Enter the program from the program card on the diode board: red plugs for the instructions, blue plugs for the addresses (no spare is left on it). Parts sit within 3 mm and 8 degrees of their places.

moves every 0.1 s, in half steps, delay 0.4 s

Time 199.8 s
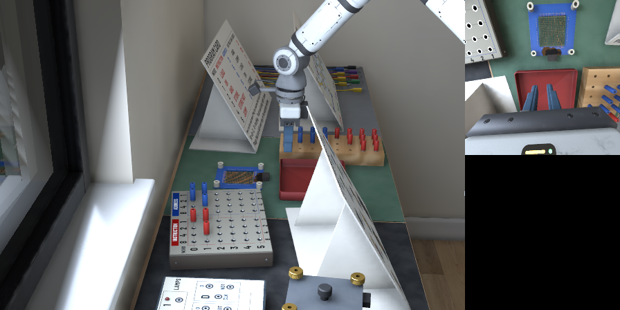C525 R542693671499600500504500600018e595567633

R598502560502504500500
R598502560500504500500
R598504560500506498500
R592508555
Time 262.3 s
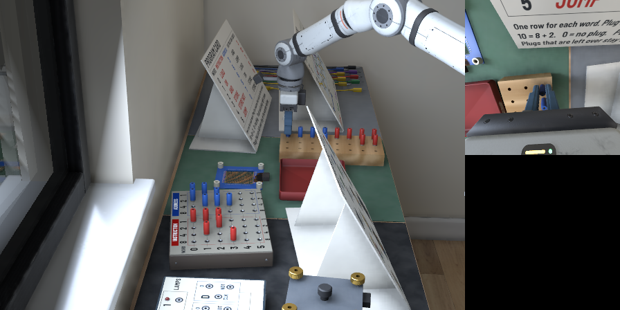C525 R542707725500600500511500599012e595604662

R502426500
R501414494
R487420472
R474438443500498500500
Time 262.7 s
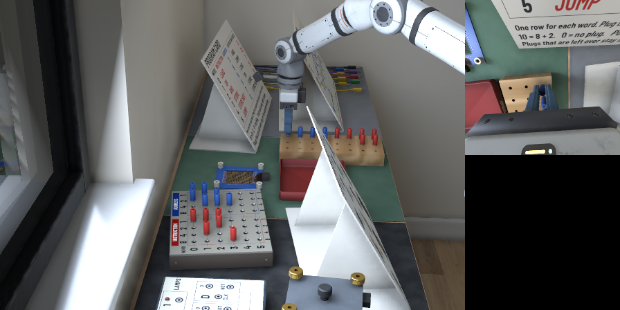C525 R542704725500600500511500599012e595603662

R461462419500496498500
R456478408500494500500
R453492402498494500500
R451496400498494500500
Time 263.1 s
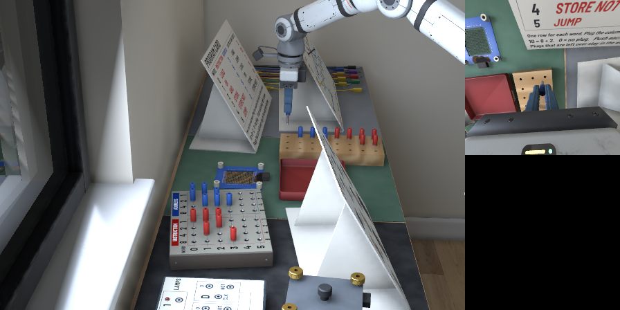C525 R540688722500600500511500599012e597593659

R451498400
R453500402500496500500
R453500402500496500500
R453500400500494500500
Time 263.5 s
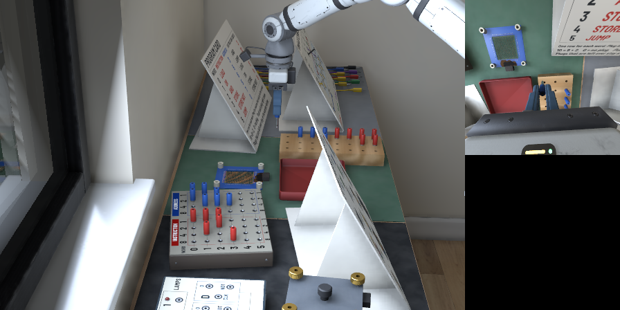C525 R531684703500600500507500600012e593583649

R451498400
R453498400498494502500
R453500402
R453500402498494500500
